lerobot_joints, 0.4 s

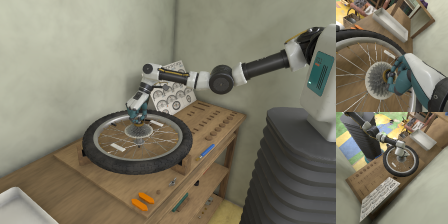R joints 55 13 40 41 -78 -65, 639 -271 944, 0 0 -100, 60 80 0, 10, tips 17 27 107, 19 58 109, 6 44 64, -10 42 57, -22 41 52. Torso joints 444. Base. Camera 464 666 1477, 4 -89 -45, -100 -6 4
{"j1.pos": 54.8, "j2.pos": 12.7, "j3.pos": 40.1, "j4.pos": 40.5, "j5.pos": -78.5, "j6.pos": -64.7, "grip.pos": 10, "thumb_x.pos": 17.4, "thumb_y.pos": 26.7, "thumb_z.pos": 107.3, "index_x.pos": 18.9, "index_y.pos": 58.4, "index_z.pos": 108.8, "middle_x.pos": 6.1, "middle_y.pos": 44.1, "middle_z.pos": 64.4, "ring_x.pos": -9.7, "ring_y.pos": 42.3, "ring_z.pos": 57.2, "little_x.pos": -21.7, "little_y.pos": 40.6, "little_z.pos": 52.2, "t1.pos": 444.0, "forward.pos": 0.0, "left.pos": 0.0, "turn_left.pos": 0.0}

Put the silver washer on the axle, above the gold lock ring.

{"j1.pos": 55.0, "j2.pos": 12.6, "j3.pos": 39.6, "j4.pos": 40.5, "j5.pos": -78.2, "j6.pos": -64.9, "grip.pos": 7, "thumb_x.pos": 17.4, "thumb_y.pos": 26.7, "thumb_z.pos": 106.6, "index_x.pos": 18.7, "index_y.pos": 57.3, "index_z.pos": 108.1, "middle_x.pos": 6.0, "middle_y.pos": 44.3, "middle_z.pos": 65.0, "ring_x.pos": -9.7, "ring_y.pos": 42.3, "ring_z.pos": 57.3, "little_x.pos": -21.4, "little_y.pos": 40.6, "little_z.pos": 52.2, "t1.pos": 444.0, "forward.pos": 0.0, "left.pos": 0.0, "turn_left.pos": 0.0}
